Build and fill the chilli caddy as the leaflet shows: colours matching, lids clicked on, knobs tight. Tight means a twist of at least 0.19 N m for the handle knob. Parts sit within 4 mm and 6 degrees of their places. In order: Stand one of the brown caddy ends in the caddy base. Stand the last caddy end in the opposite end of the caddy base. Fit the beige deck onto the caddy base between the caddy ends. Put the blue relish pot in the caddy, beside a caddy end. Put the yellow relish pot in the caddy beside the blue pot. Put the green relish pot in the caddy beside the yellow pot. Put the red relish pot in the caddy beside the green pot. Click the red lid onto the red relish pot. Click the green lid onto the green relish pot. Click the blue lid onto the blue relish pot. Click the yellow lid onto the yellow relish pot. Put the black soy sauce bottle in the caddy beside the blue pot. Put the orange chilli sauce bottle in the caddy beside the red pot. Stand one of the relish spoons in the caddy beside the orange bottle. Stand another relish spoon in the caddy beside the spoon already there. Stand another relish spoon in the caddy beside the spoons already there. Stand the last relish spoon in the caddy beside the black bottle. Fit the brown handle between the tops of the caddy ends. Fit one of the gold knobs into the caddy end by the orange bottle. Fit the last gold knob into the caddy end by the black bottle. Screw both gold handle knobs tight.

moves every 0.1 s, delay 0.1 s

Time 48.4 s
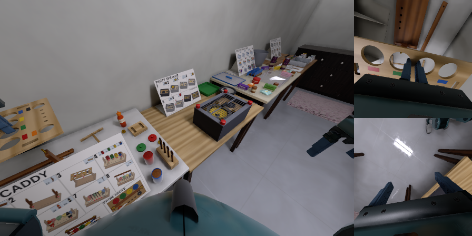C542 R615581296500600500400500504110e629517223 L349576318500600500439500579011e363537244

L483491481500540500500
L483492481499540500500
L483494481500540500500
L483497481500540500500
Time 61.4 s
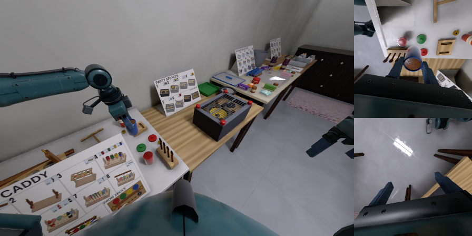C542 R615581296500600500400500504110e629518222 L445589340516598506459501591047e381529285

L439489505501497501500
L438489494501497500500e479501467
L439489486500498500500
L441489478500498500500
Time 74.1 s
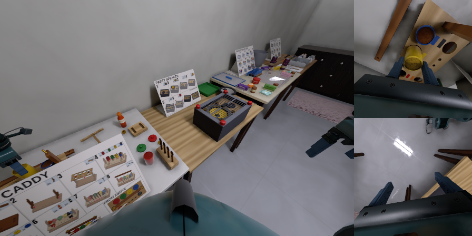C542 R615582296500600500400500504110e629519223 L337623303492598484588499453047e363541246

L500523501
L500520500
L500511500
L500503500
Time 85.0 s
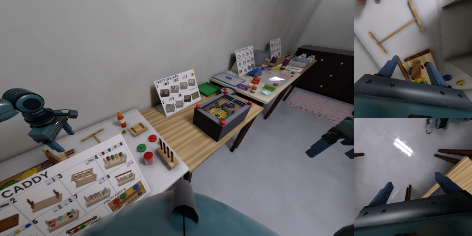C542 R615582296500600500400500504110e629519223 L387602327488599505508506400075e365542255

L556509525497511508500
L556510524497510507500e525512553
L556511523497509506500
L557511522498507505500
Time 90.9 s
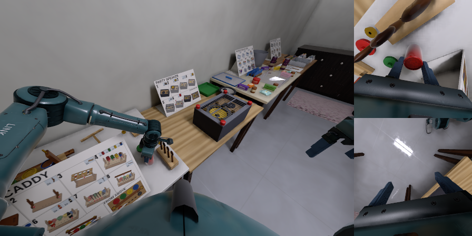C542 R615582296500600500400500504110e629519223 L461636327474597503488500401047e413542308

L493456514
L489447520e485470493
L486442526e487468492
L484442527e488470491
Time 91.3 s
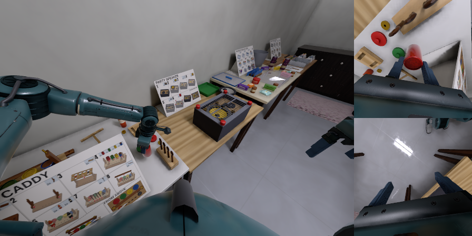C542 R616582296500600500400500504110e629519223 L457618334475597503487500401047e408531306

L477444523e483474487
L469447516e478476483
L458457503e469481476
L449466491e460488468
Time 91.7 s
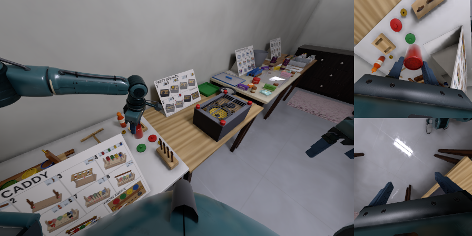C542 R615582296500600500400500504110e629519222 L446594342475597503487500401047e398520298

L444478480499500500500e455496461
L443487473e455502456
L443495467e457507451
L444498465
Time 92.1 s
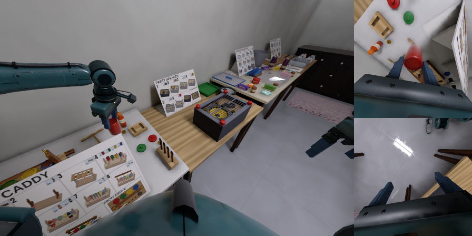C542 R615582296500600500400500504110e629519222 L423586333475597503487499401047e379521280

L445500465
L445501465500499500500
L444501465500495500500
L444501465500491500500
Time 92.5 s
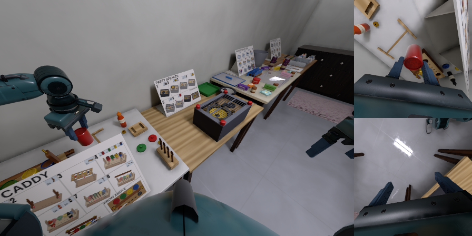C542 R615582296500600500400500504110e629519222 L402586321475597503488500401047e368528261

L444502465500486500500
L443503466499482499500
L441506469499478499500
L440509471500477500500e503523466
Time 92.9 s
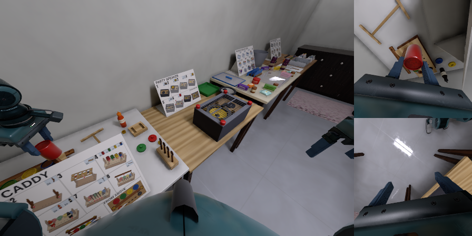C542 R615582296500600500400500504110e629519223 L375586305477597497510500400047e363543234

L440513473500476500500
L440514475499476500500
L439515477499476501500
L439517478499477502500
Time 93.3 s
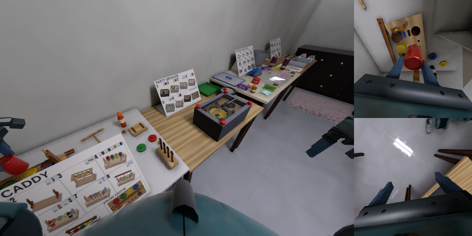C542 R615582296500600500400500504110e629519223 L350592294481598489543499410047e364549225

L440520479499478503500
L442524480499480503500
L447532482499484503500
L454537485499489502500
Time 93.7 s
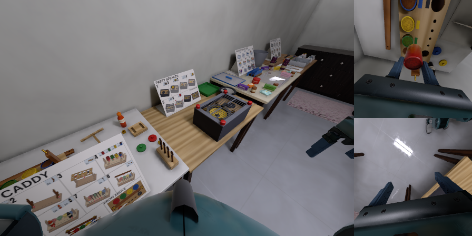C542 R615582296500600500400500504110e629519223 L326601285483597483568499427047e364547226

L469536490500494502500
L484529496500498502500
L494516499
hold
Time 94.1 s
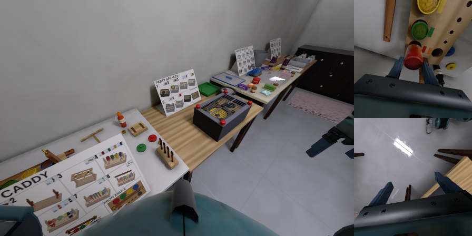C542 R616582296500600500400500504110e629519223 L315616282483597480573499432047e363545230

hold
hold
L500500500
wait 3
L501506498
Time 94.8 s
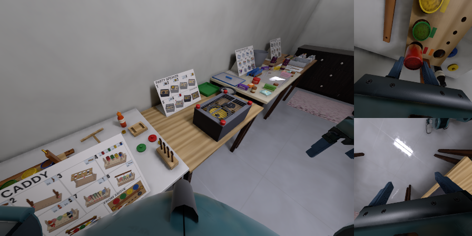C542 R615582296500600500400500504110e629519223 L315616282483597481573499432047e363545230

L502512496501500500500
L502513496
L501512498e499495503
L500517500e498492511
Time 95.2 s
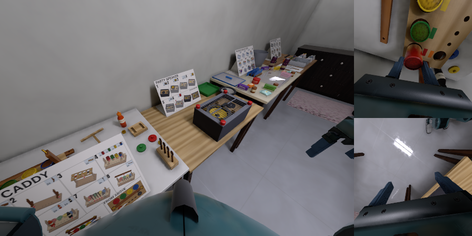C542 R615582296500600500400500504110e629519223 L316621280483597481573500432047e363545230

L500521501e498492514
L499522500e498492515
L499520500
L500512500
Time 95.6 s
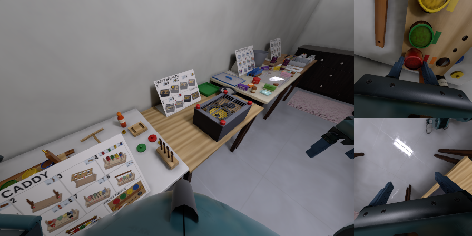C542 R615582296500600500400500504110e629519223 L315631280483597481573500432047e363542236

hold
hold
hold
hold
L500500500500500500515
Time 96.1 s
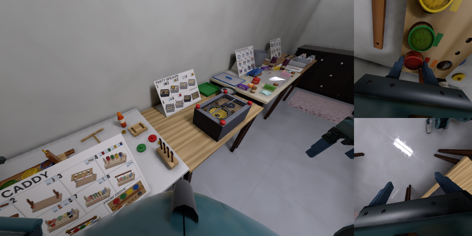C542 R615582296500600500400500504110e629519223 L316632280483597481573500432047e362542237

hold
hold
hold
hold
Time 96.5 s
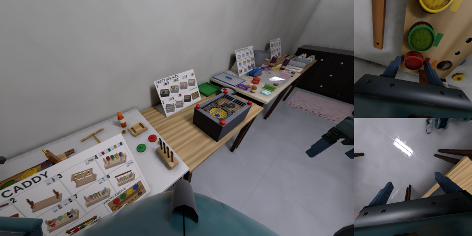C542 R615582296500600500400500504110e629519223 L316632280483597481573500432062e362542237

hold
L500487500
L501473502500500500482
L503466510500501500500
L506468522500503499500
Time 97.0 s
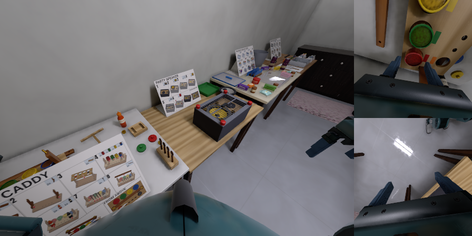C542 R615582296500600500400500504110e629519223 L316624281483597482573500432053e363542233

L511479540499506498500
L517490555499509497500
L523499562500510497500
L528504561500511497500
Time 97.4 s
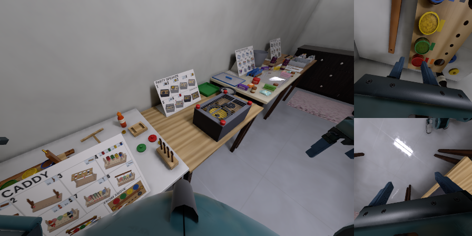C542 R615582296500600500400500504110e629519223 L321617299484597483566497425044e363539248

L533506558500512496500
L538506555501512496500
L543507550501513496500
L548507546500513496500
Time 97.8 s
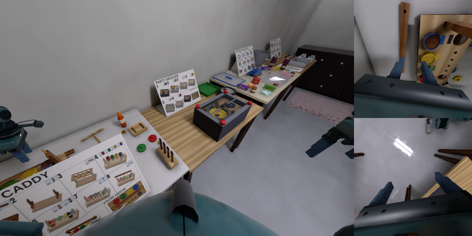C542 R615582296500600500400500504110e629519222 L336619323487598485552494415044e369539267

L553507541501513496500e514498530
L556506536501514497500e514497526
L559506531501514497500
L561507527501514496500
